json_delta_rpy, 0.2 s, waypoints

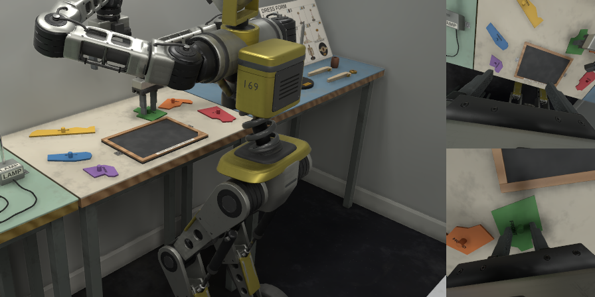R 491 -100 21, 0 -1 -100, -2 100 -1, 37. L 369 165 286, 0 0 -100, 0 -100 0, 110. Base. Camera -795 1159 767, 54 -71 -45, -79 -62 4

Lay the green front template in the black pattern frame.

{"right": {"position": {"x": -0.1, "y": 0.2, "z": 0.2}, "grip": 0.00}, "left": {"position": {"x": 0.0, "y": -0.1, "z": 0.0}, "grip": 0.64}}
